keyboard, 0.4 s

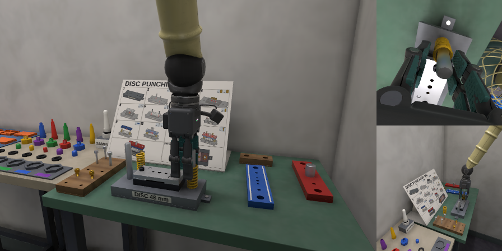R -8 232 519, -1 100 1, -29 1 -96, 39. Base. Camera 1114, 0 24 97, 100 0 0

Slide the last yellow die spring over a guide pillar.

> r25
